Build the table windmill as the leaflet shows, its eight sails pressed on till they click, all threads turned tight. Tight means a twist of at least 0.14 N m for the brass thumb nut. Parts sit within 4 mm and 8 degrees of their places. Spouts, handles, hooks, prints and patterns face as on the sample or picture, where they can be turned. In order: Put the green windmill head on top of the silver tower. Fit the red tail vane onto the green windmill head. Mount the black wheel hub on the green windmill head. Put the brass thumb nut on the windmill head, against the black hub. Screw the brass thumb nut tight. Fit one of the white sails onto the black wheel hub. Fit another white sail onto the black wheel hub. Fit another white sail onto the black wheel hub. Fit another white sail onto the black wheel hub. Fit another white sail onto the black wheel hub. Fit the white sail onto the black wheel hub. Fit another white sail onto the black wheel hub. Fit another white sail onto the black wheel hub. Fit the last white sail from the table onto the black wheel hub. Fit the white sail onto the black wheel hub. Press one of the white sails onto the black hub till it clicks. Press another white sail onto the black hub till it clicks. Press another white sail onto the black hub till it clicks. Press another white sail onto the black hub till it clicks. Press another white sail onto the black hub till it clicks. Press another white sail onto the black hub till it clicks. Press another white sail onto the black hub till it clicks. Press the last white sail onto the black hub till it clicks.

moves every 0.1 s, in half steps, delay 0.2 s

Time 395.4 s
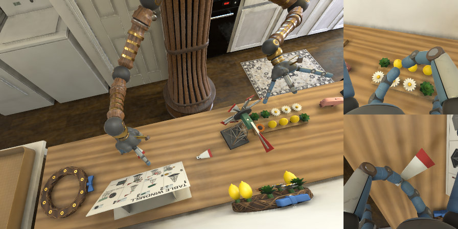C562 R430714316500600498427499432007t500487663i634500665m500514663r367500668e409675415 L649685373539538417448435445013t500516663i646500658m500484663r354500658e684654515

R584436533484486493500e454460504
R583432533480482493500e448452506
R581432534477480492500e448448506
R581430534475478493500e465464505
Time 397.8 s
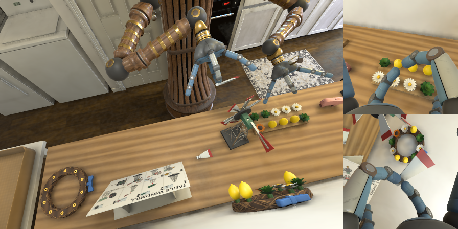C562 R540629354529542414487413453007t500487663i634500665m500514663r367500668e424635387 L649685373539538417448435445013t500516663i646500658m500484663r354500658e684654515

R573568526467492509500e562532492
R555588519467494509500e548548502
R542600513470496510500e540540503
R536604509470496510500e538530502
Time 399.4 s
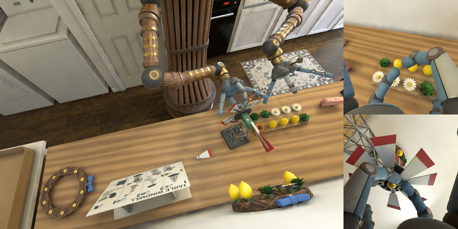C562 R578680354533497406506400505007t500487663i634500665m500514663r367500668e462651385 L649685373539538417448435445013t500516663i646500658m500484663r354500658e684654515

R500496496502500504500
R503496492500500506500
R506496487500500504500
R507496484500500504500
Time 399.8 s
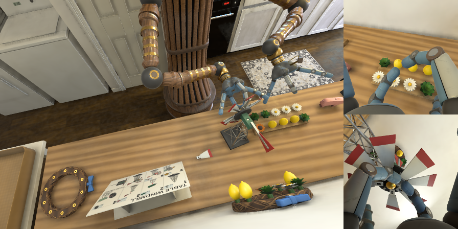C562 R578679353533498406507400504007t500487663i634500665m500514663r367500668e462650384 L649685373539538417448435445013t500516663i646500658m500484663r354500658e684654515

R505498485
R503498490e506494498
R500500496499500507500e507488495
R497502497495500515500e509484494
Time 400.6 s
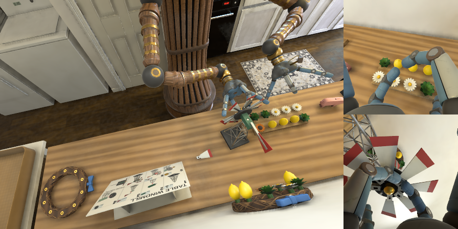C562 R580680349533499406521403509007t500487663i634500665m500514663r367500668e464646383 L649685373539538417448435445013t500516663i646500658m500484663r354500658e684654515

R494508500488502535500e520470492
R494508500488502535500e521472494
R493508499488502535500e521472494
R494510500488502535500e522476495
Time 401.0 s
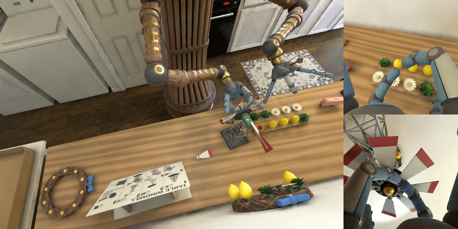C562 R579683348532498405545412517007t500487663i634500665m500514663r367500668e468640381 L649685373539538417448435445013t500516663i646500658m500484663r354500658e684654515

R494508500488502533500e522476495
R491508499488502533500e508492499
R491506499488502535500e488516503
R490506497488502535500e481528506
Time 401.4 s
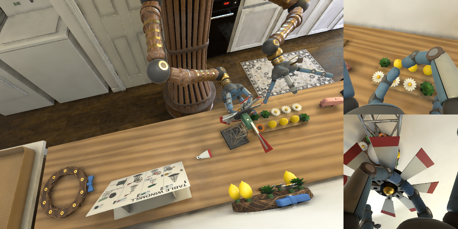C562 R578685348532497405566429524007t500487663i634500665m500514663r367500668e473634380 L649685373539539417448435445013t500516663i646500658m500484663r354500658e684654515

R488506498488502533500e486520503
R488506498488502533500e486516503
R488504498488500533500e488512503
R488504498488500533500e486514503
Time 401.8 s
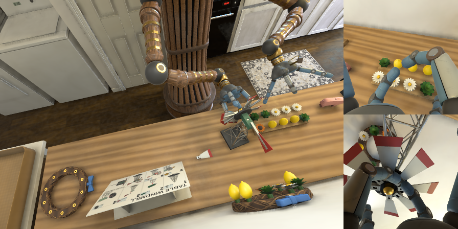C562 R576686347531497405583452529007t500487663i634500665m500514663r367500668e470638380 L649685373539538417448435445013t500516663i646500658m500484663r354500658e684654515

R488504498488502535500e488512503
R488502498488502533500e486514503
R488502498490500528500e492504501
R491502499492500523500e499494498
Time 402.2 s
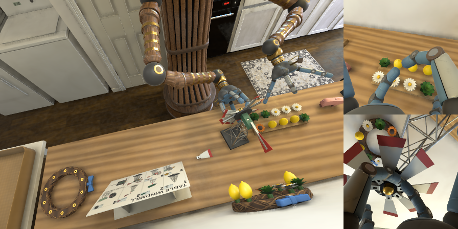C562 R574687346531496405592478531007t500487663i634500665m500514663r367500668e467640381 L649685373539538417448435445013t500516663i646500658m500484663r354500658e684654515

R493500499493500520500e496504502
R494500500494502517500e489516505
R494500500
R496498502499500503500
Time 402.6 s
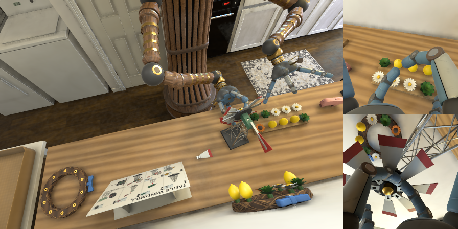C562 R573688346532496405595497532007t500487663i634500665m500514663r367500668e465640381 L649685373539538417448435445013t500516663i646500658m500484663r354500658e684654515

hold
hold
hold
Rt500503498i502500499m500496497r499500499
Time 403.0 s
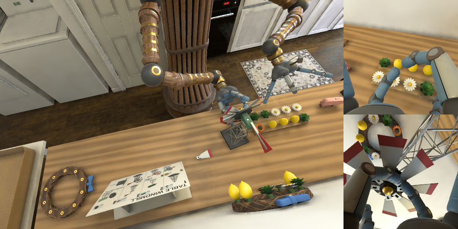C562 R573688346532496405595500532007t500487663i634500665m500514663r367500668e464642381 L649685373539538417448435445013t500516663i646500658m500484663r354500658e684654515

Rt500501500i501500500m500499500r499500500
Rt500499500i499500500m500501500
Rt500498500m500502500r501500501
Ri499500500m500502500
Rt500498500i501500499r499500499
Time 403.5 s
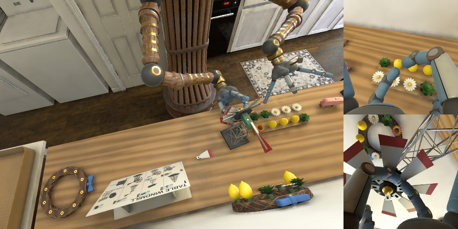C562 R573688346532496405595500532008t500486663i634500665m499514663r366500668e464642381 L649685373539538417448435445013t500516663i646500658m500484663r354500658e684654515

R493498505i504500498r494500495e494510502
R491500515r495500496e487520505
R480498530501500502500i508500495r493500495e472532511
R462496544502500504500i507500496r487500489e447546519
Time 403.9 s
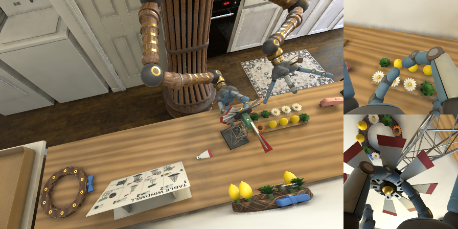C562 R572688346531496405595500532012t500484663i636500664m499516663r368500669e463642381 L649685373539539417448435445013t500516663i646500658m500484663r354500658e684654515

R441492546505500511500i507500495m501500500r488500490e430536518
R423488533510500520500e424492505
R420482515516500528500r495500496
R426480500517500532500i501500499r495500496
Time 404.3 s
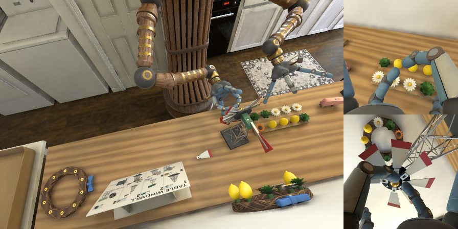C562 R563687355532502405595505532012t500484663i644500659m500516663r359500662e453649385 L649685373539538416448435445013t500516663i646500658m500484663r354500658e684654515

R437480489517500532500r497500497
R442476478517498532500e443416493
R446470472520496533500
R452464468520494533500r497500497
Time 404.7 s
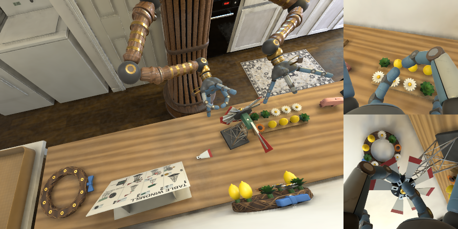C562 R548684354530521407591523534012t500484663i645500658m500516663r356500659e437638383 L649685373539538416448435445013t500516663i646500658m500484663r354500658e684654515

R459460463519494531500r496500496
R465460456519492531500
R470458454521490530500
R477456453520490529500e480384515
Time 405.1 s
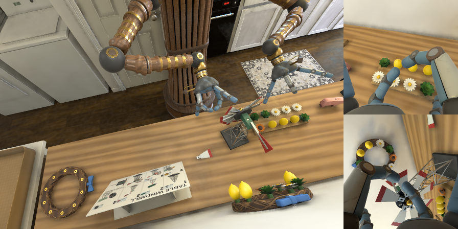C562 R538677346526541412582539542012t500484663i645500658m500516663r357500660e426616383 L649685373539538416448435445013t500516663i646500658m500484663r354500658e684654515

R479458453520490529500r497500497e492388516
R482460449522488528500e497394520
R480466445522486528500e502406521
R479478442521486526500r495500496e505430517
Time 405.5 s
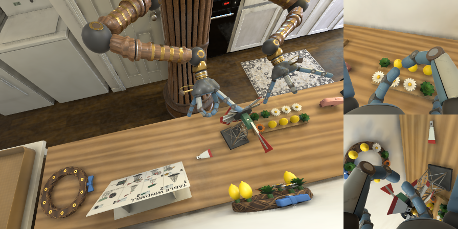C562 R533669336522559422568549555012t500484663i645500658m500516663r357500660e422591386 L649685373539538417448435445013t500516663i646500658m500484663r354500658e684654515

R479492442522484523500e501474508
R477512444523484525500r497500497e506500498
R477528449522482523500
R483540457522480521500
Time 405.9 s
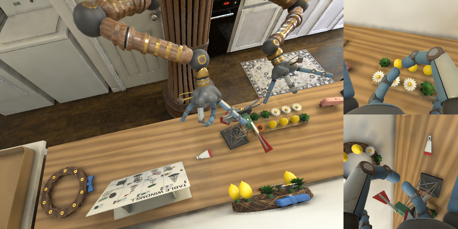C562 R529667323517574435551550570012t500484663i645500658m500516663r354500658e422577390 L649685373539538417448435445013t500516663i646500658m500484663r354500658e684654515

R484548466522480521500
R488552470522480521500
R488554475523480521500
R489556479523480521500
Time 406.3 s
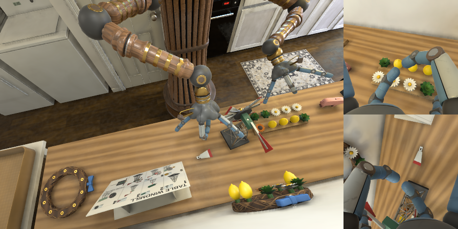C562 R526677314511586451531544584012t500484663i645500658m500516663r354500657e427578388 L649685373539539417448435445013t500516663i646500658m500484663r354500658e684654515

R487558479523478519500
R490560480524478516500e545552478
R490560480526478515500e552554479
R491558482525478514500
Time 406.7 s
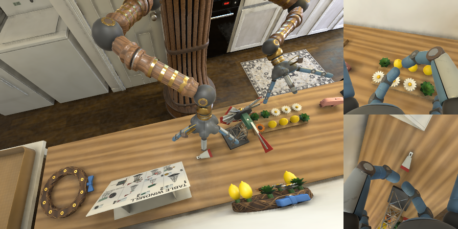C562 R523690309504595469511530595012t500484663i645500658m500516663r354500657e434587383 L649685373539539417448435445013t500516663i646500658m500484663r354500658e684654515

R491562482525478514500
R490570480524478512500
R490578480521480509500e568580487
R490578485514486507500e562568494
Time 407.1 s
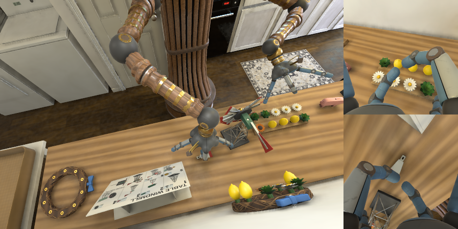C562 R522704305498599489492511599012t500484663i645500658m500516663r354500657e445599379 L649685373539539417448435445013t500516663i646500658m500484663r354500658e684654515

R492566490506492504500e545554499
R494544496
R497522499
hold
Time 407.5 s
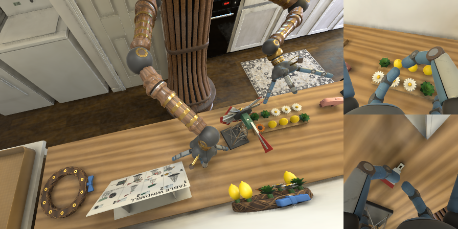C562 R520720302494600499482500598012t500484663i645500658m500516663r354500657e457614377 L649685373539539417448435445013t500516663i646500658m500484663r354500658e684654516

R498500501 L498498501
R496498502
hold
R496504502t500495500m500505500
R499520503
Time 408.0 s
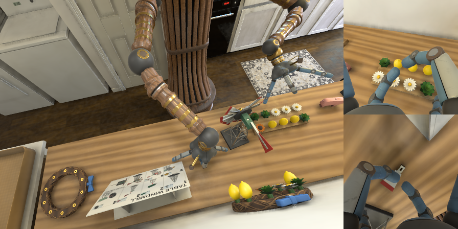C562 R520722302494600498482501598012t500484663i645500658m500516663r354500657e458616377 L649685373539538417448435445013t500516663i646500658m500484663r354500658e684654516

R499538503
R497552503
R497550503
R497538503
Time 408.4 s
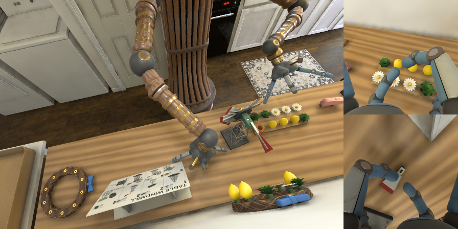C562 R520727302494600498482501598021t500479663i645500658m500520663r354500657e459619377 L649685373539538417448435445013t500516663i646500658m500484663r354500658e684654516

R499520503e516514502
R499506503
hold
hold
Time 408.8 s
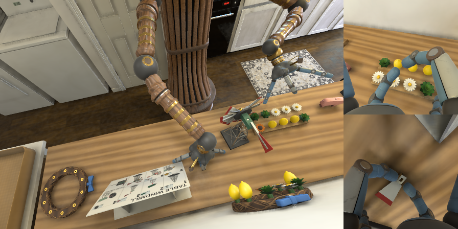C562 R520736303494600498482501598022t500479663i645500658m500521663r354500657e461625378 L649685373539539417448435445013t500516663i646500658m500484663r354500658e684654515

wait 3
R497498503
hold
R496498502
hold
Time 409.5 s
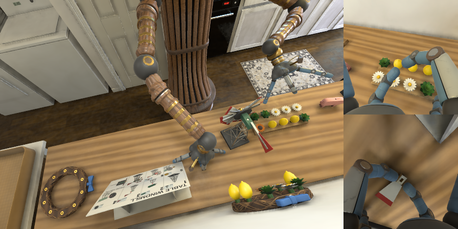C562 R520735303494600498482501598022t500479663i645500658m500521663r354500657e461625378 L649685373539538417448435445013t500516663i646500658m500484663r354500658e684654515

hold
Rt500502500m500497500
Rt500505500m500495500
Rt500505500m500495500
Rt500505500m500494500
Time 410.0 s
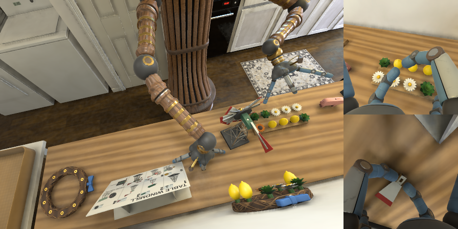C562 R520735302494600498482501598021t500479663i645500658m500520663r354500657e461625378 L649685373539538417448435445013t500516663i646500658m500484663r354500658e684654515

Rt500505500m500494500
Rt500505500m500494500
Rt500501499m500498498
Rt500503497i497500503m500495495r503500503
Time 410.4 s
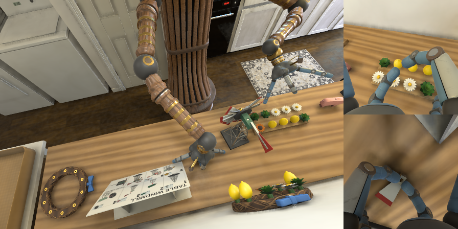C562 R520735302494600498482501598009t500486663i645500658m500514664r354500657e461625378 L649685373539538417448435445013t500516663i646500658m500484663r354500658e684654515

Rt500503496i494500505m500494494r507500506
Rt500504497i492500506m500493496r507500506
Ri492500506r507500505
Ri493500505r507500505
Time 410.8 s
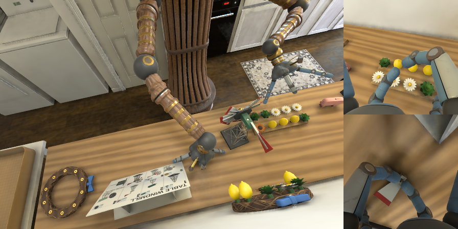C562 R520735302494600498482501598008t500486663i643500660m500514663r356500660e461625378 L649685373539538417448435445013t500516663i646500658m500484663r354500658e684654515

Rt500505497i494500505m500493496r508500506
Ri502500498m500493495r499500499
R497500503500498500500i502500498r497500498
Ri502500498r495500496
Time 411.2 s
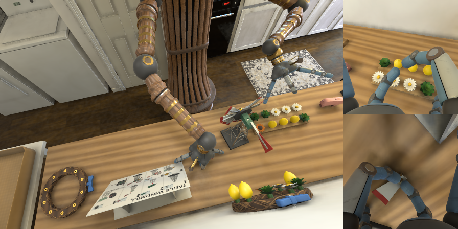C562 R520735302495600498482501598007t500486663i634500667m500513663r363500664e460625378 L649685373539538417448435445013t500516663i646500658m500484663r354500658e684654515

Ri502500498
Rr500500499
Rr502500501
Ri502500498
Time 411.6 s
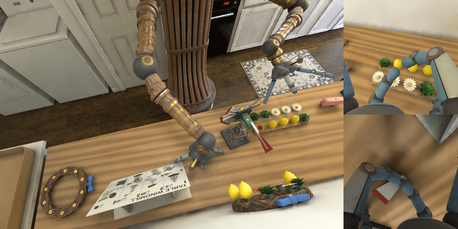C562 R520735302495600498481501598007t500486663i636500665m500513663r359500661e460625378 L649685373539538417448435445013t500516663i646500658m500484663r354500658e684654515

hold
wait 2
R499490503
R497474503
R499448507497502499500
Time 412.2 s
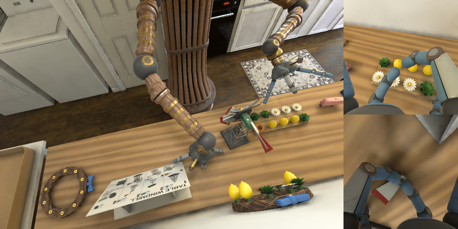C562 R520735303495600498481501598007t500486663i639500662m500513663r360500662e460625378 L649685373539538417448435445013t500516663i646500658m500484663r354500658e684654515

R498428512495506498500e473452496
R497418519487514494500e451430501
R498418527479520491500e435426505 Le498504494
R497428529476524488500e435428511
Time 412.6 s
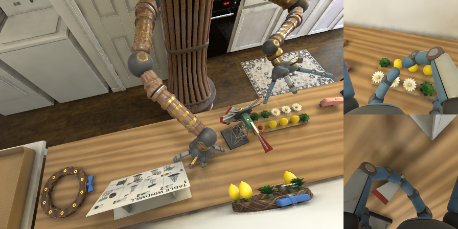C562 R520726304495600496484503599007t500486663i639500662m500513664r360500662e455617377 L649685373539538417448435445013t500516663i646500658m500484663r354500658e684654515

R498444531477524486500
R499446530477524486500
R498450533478524483500
R498452538479524480500
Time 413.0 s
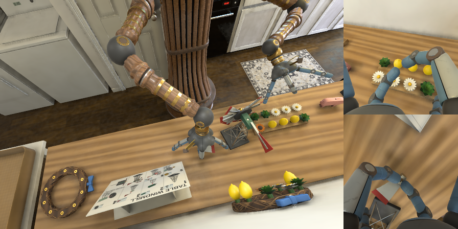C562 R520710309501598478501522598007t500486663i639500662m500513663r360500662e440600380 L649685373539538417448435445013t500516663i646500658m500484663r354500658e684655515

R498452538479524480500
R499454539477522481500
R499456539479522480500
R498456542478522479500
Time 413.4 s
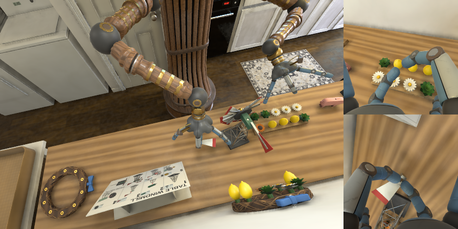C562 R520699316508592461523536590007t500486663i639500662m500513663r360500662e429590384 L649685373539538416448435445013t500516663i646500658m500484663r354500658e684655515

R498460544480520478500
R497462546479520476500
R497466546479520476500
R499472550479518476500e464536508
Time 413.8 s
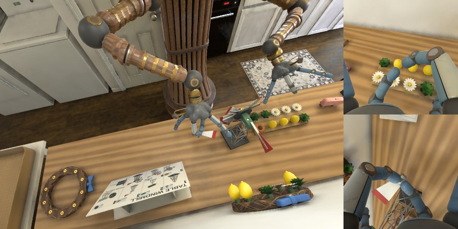C562 R521689324514582445543545578007t500486663i639500662m500513663r360500662e419587388 L649685373539538416448435445013t500516663i646500658m500484663r354500658e684655515

R500478554481518473500
R507482555481516473500
R517488553481516473500
R530488548480516471500
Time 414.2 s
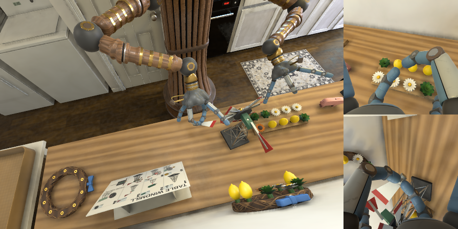C562 R521682335520570431562546564007t500486663i639500662m500513663r360500662e410595391 L649685373539538416448435445013t500516663i646500658m500484663r354500658e684654515

R538490541479514470500
R545492536481512469500
R548494532482512471500e543584485
R549494530482512471500e550578484
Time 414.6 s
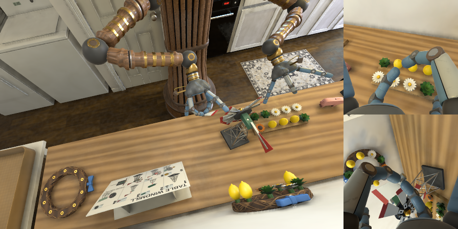C562 R527678344525554419578538550007t500486663i639500662m500513663r360500662e410612390 L649685373539538417448435445013t500516663i646500658m500484663r354500658e684655515

R551494529481510469500
R551494525481508469500
R552496522483506468500
R552494522482506466500
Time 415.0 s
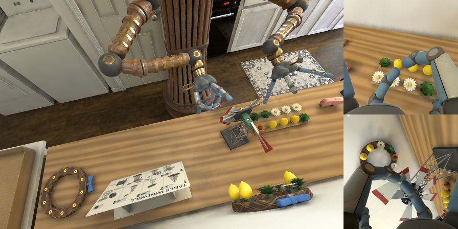C562 R538676350529536411589524539007t500486663i639500662m500513663r360500662e419630387 L649685373539539417448435445013t500516663i646500658m500484663r354500658e684655515

R553494519482504466500e559564502
R561492516483502468500e565556502
R567490512484502470500e570554502
R569490500486500476500e569538500
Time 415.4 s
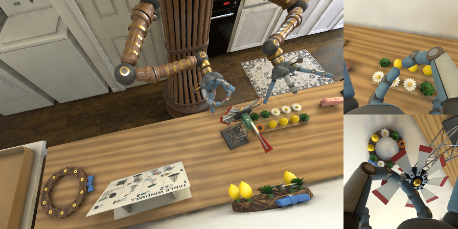C562 R550674355531517407594505533007t500486663i639500662m500513663r360500662e431645387 L649685373539539417448435445013t500516663i646500658m500484663r354500658e684655515

R566488486491500484500e561518495
R544490480
R520494479499498498500
R504498488
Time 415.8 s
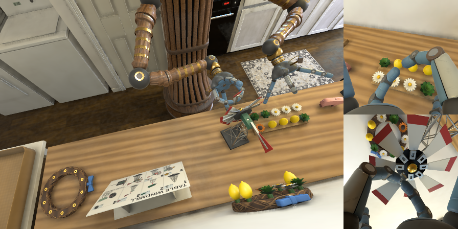C562 R566671354532502405594491531007t500486663i639500662m500513663r360500662e446654387 L649685373539539417448435445013t500516663i646500658m500484663r354500658e684655515

hold
hold
hold
R502496495
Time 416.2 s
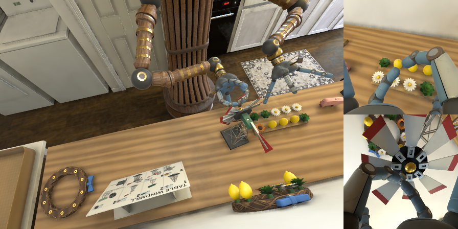C562 R569671351532502405594490532007t500486663i639500662m500513663r360500662e448654387 L649685373539538417448435445013t500516663i646500658m500484663r354500658e684655515

R506494487501500502500
R507494484
R505496485
R503496486
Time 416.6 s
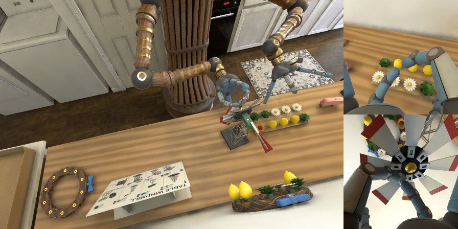C562 R570670350532502405594491532007t500486663i639500662m500513663r360500662e448653387 L649685373539538417448435445013t500516663i646500658m500484663r354500658e684655515

R502496488
R500498496498500505500
R502500499496500512500
R506500500493502520500e521476487
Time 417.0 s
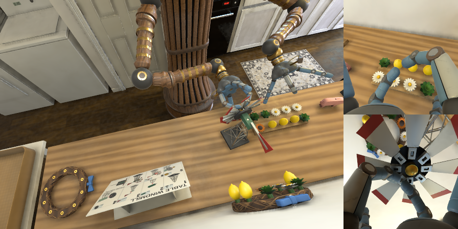C562 R571670346532502405594491532007t500486663i639500662m500513664r360500662e449652386 L649685373539538417448435445013t500516663i646500658m500484663r354500658e684655515

R509500501490502528500
R510500503489502531500
R509500501489502532500
R507500501489502532500e531462485
